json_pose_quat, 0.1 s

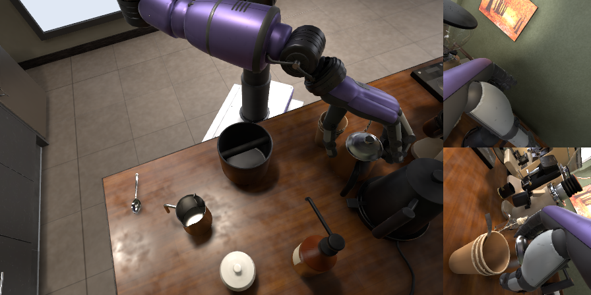R 578 498 90, 32 27 -91, -37 92 14, 104, tips 27 17 218, 37 147 219, 7 147 219, -22 148 213, -48 152 192. L 612 605 516, 92 -10 -37, -5 -99 13, 168, tips 26 19 216, 37 -182 218, 7 -183 219, -22 -184 213, -49 -181 180. Camera 1045 343 721, -45 -28 -85, -41 91 -8
{"right": {"position": [0.578, 0.498, 0.090], "rotation": [0.186, -0.169, 0.962, 0.107], "gripper": 0.104, "thumb": [0.027, 0.017, 0.218], "index": [0.037, 0.147, 0.219], "middle": [0.007, 0.147, 0.219], "ring": [-0.022, 0.148, 0.213], "little": [-0.048, 0.152, 0.192]}, "left": {"position": [0.612, 0.605, 0.516], "rotation": [0.071, 0.829, 0.015, 0.555], "gripper": 0.168, "thumb": [0.026, 0.019, 0.216], "index": [0.037, -0.182, 0.218], "middle": [0.007, -0.183, 0.219], "ring": [-0.022, -0.184, 0.213], "little": [-0.049, -0.181, 0.180]}}

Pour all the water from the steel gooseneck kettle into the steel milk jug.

{"right": {"position": [0.577, 0.499, 0.088], "rotation": [0.196, -0.174, 0.961, 0.088], "gripper": 0.095, "thumb": [0.027, 0.022, 0.218], "index": [0.037, 0.142, 0.219], "middle": [0.007, 0.142, 0.219], "ring": [-0.022, 0.143, 0.213], "little": [-0.049, 0.157, 0.191]}, "left": {"rotation": [0.072, 0.828, 0.015, 0.556]}}
